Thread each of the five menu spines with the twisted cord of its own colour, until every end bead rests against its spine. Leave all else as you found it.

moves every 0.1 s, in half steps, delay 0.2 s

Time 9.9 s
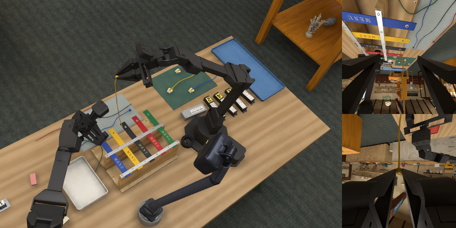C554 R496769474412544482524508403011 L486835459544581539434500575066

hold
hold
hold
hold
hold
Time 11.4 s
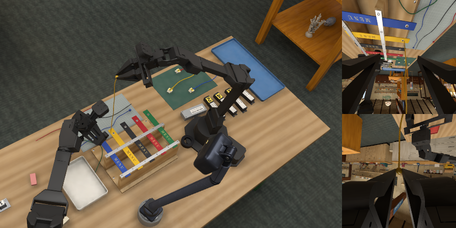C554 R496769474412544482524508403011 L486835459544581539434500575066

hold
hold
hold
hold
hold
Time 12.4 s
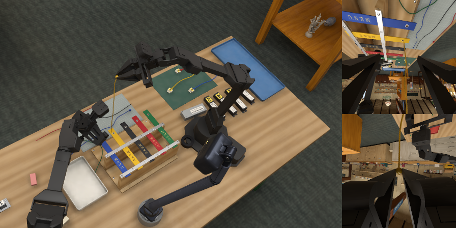C554 R496769474412544482524508403011 L486835459544581539434500575066

hold
hold
R512480509
hold
hold
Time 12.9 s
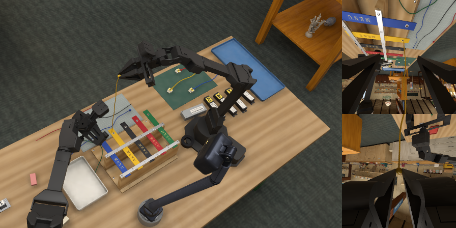C554 R498770476412543481524507403011 L486835459544581539434500575066

hold
hold
hold
hold
hold
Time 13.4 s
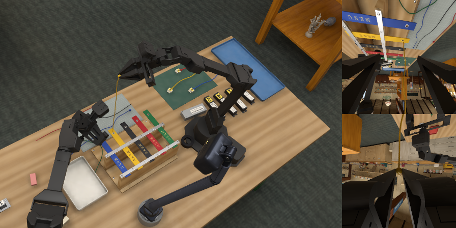C554 R498770476412543481524507403011 L486835459544581539434500575066

hold
hold
hold
hold
R510482506
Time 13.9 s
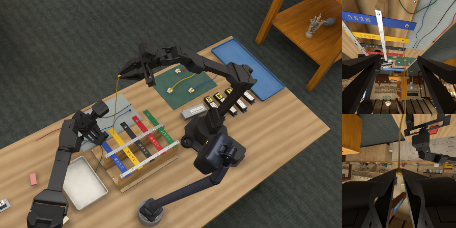C554 R498770476412544481524507403011 L486835459544581539434500575066

R510490506
R511504503498502505500
R510532501499502503500
R507558501498502501500
R507580496499500498500
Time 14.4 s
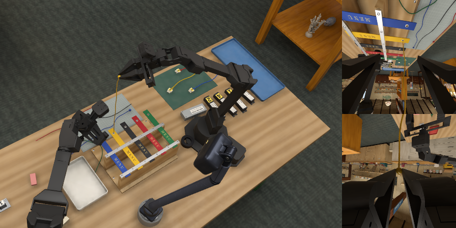C554 R498771476412544481524508403011 L486835459544581539434500575066

R505590493500498496500
R502588492501498493500
R500578491502498492500
R499558494501498493500
R499540494502498495500
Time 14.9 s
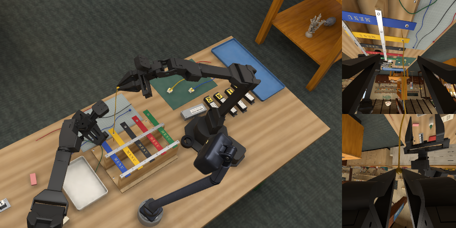C554 R497789476414548483524507403011 L486835459544581539434500575066

R500530496
R498528497501500497500
R499526498501500497500
R499524498501500497500
R498520497501500497500
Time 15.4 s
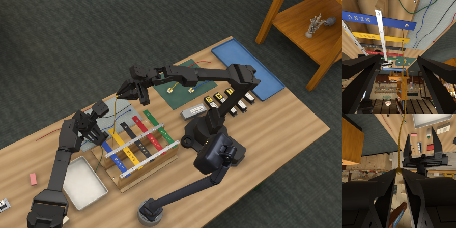C554 R497800475417553483524507403011 L486835459544581539434500575066

R498514497
hold
R500498496
hold
hold
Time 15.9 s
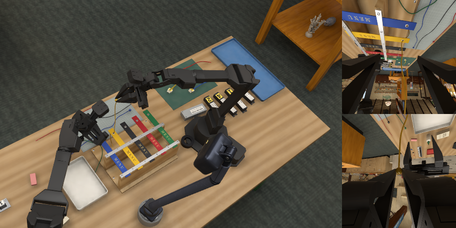C554 R497805476419557484524507403011 L486835459544581539434500575066

hold
hold
hold
hold
hold
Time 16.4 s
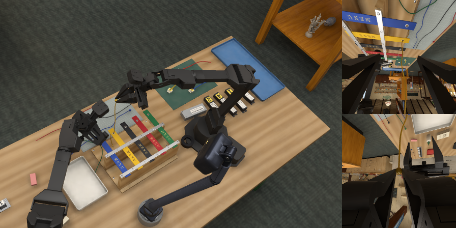C554 R496805476419556484524507403011 L486835459544581539434500575066

hold
hold
hold
hold
hold
